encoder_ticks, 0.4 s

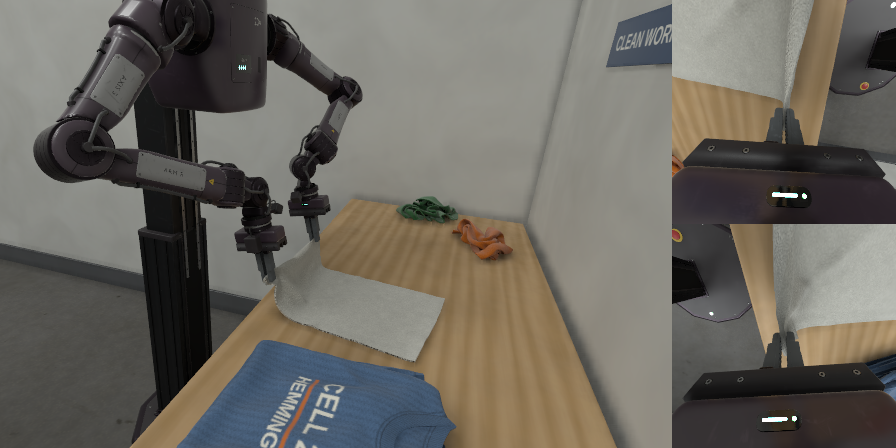R joints -6 47 -59 118 -12 -68 -7, 249 -131 893, 22 -1 -98, 97 -5 22, 7. L joints 54 40 -112 115 -46 -54 56, 279 117 904, 22 -1 -97, -97 5 -22, 4. Torso joints 939. Base. Camera 626 -933 1372, -24 90 -36, 96 29 7
1975,2583,1382,3386,1916,1276,1965,7,2661,2507,779,3351,1519,1432,2683,4,939,0,0,2048

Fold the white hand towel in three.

1848,2384,1715,3334,1579,1210,1981,5,2703,2475,843,3278,1390,1584,2707,0,938,0,0,2048
